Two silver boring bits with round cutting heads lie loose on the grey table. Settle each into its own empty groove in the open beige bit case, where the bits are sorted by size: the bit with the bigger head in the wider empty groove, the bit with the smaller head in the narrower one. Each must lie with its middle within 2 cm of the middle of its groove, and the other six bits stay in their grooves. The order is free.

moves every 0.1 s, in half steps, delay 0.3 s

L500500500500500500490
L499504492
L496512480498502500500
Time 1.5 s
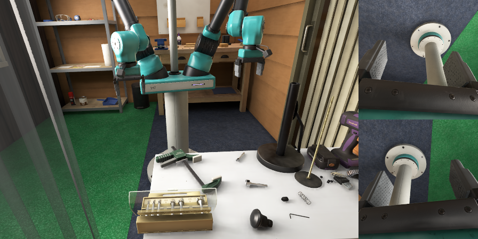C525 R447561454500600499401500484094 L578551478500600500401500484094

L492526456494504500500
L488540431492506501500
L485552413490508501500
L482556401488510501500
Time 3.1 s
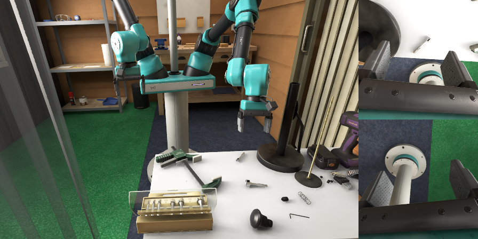C525 R447561454500600499401500484094 L567590410496596474400498506084

L485566415492506499500
L489564437
L495554462
L499540484
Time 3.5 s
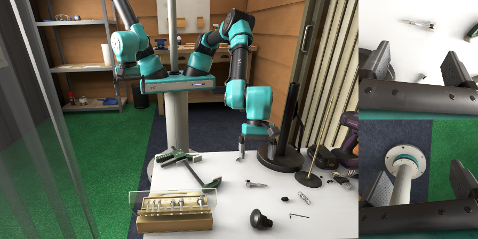C525 R447561454500600499401500484094 L563604389496594466401499512084

L502522496
L500510500498500500500
hold
hold
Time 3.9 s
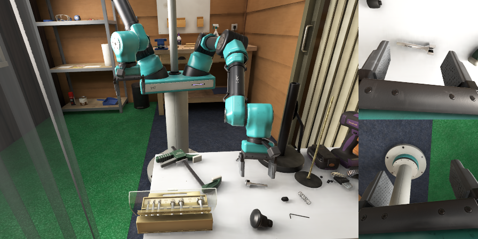C525 R447561454500600499401500484094 L562614382495594465401500512084

L500500498
L501508488
L500516478500502500500
L500520478
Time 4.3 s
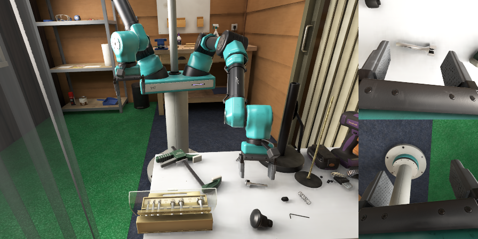C525 R447561454500600499401500484094 L562614382495593464401500512084

L501518484500502498500
L501518492
L500516496
L500512498
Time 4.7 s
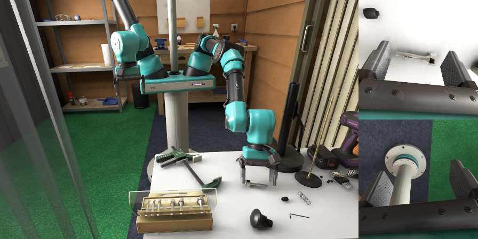C525 R447561454500600499401500484094 L562617378495593465401500513084

L500506498
L500504500
hold
hold
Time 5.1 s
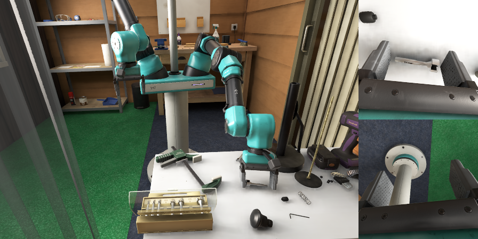C525 R447561454500600499401500484094 L562620377495593465401500514084

hold
L500500500500500500460
L500500500500500500460
L500500500500500500460
L500500500500500500460
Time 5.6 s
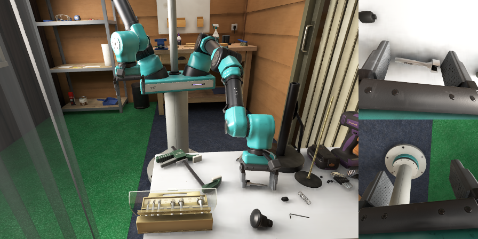C525 R447561454500600499401500484094 L562621377495593465401500514084

L500500500500500500490
L500500500500500502490
L500492500500500502490
L500478500500500500500
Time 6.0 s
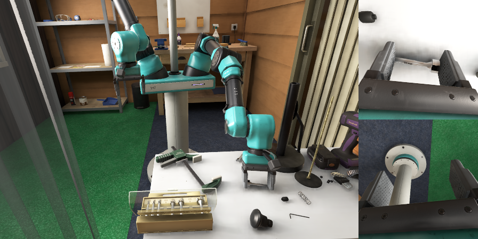C525 R447561454500600499401500484094 L562621377495593465401500514070

L485466509502514498500
L464462525507538493500
L447470541511562491500
L436486547513578493500
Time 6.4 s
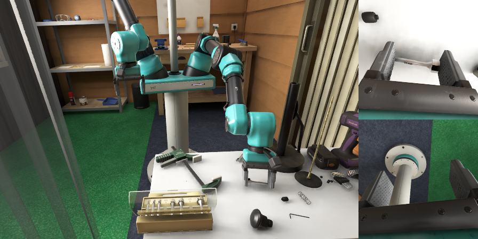C525 R447561454500600500401500484094 L562618377495593465401500515070

L436498547512582495500
L441506543510576497500
L451518534506560500500
L462532525504538500500
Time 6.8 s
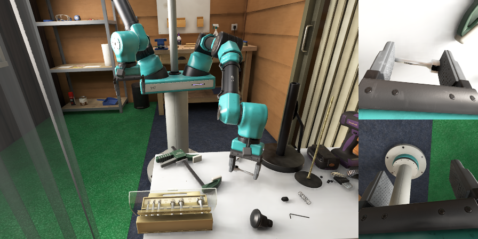C525 R447561454500600500401500484094 L550613385486596477419502559070

L479536518502518500500
L491528507
L498518502
hold
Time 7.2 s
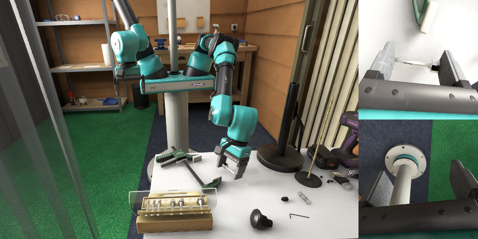C525 R447561454500600500401500484094 L540618392480597487447500585070

hold
hold
R508504495500500500460 L500500500500502500515
R517508491498498500460 L500498500
R533516481498496498460 L500486500
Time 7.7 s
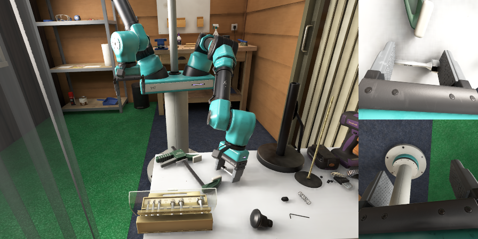C525 R447561454500600499401500484094 L540621393480597487448500585069

R548522474496494496460 L500466502
R565530462494490497465 L505438510500498500500
R575534458494490497500 L512416523502494500500
R581538455494490497500 L522408546506486500500
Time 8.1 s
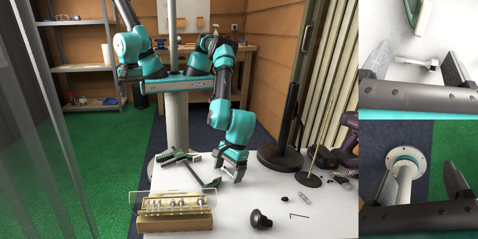C525 R451563452501600499401501483071 L540620393479597487448500586084

R579538455494490497500 L530416568508478499500
R582538453492488497500 L539424585510468499500
R582538451492488497500 L544434595512462497500
R584540453492490497500 L546438599512460497500
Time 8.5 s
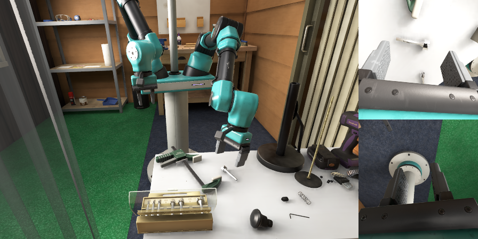C525 R466570443504600495403502476036 L542604398480597488444499583084

R584540453492490497500 L544440599512460497500
R586538451492488497500 L546438599512460497500
R584538451492488497500 L544438599512460495500
R584540451492490497500 L546438599512460495500
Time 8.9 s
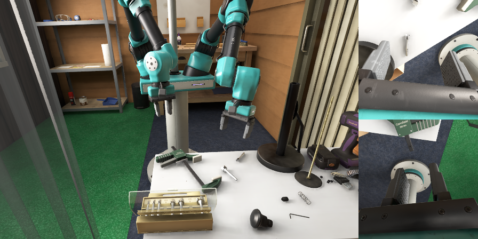C525 R484578432506599490405503468036 L551589418485598490424495565084

R584540451492490497500 L546438599510458495500
R582538451492490499500 L546440599510458495500
R584538453492488499500 L546438599510460495500
R584540451492488497500 L546440597507460493500
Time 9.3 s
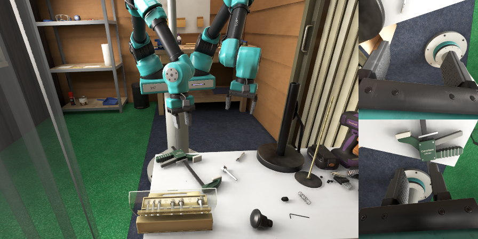C525 R502587422509598485408503460036 L561575439490599494408494539084

R584540451492490497500 L544440597507460493500
R580542453492492499500 L539448585506464496500
R577546456494494499500 L534456569506470496500
R563550465496496498500 L524470550504478496500
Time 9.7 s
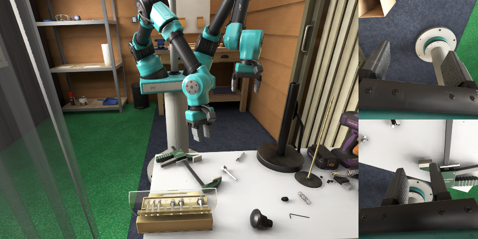C525 R521595411512597481412502452036 L571562461496600497400496509084

R544550474 L515482531502486498500
R525540484498500500500 L507492513
R509528493 L502496504
R500514498 L500500500502500500500
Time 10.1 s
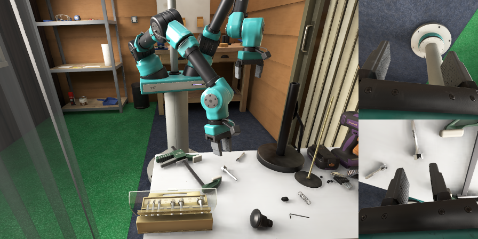C525 R537605402514596478415501448036 L578552476500600499401500486084

hold
hold
hold
R504510482500500500490
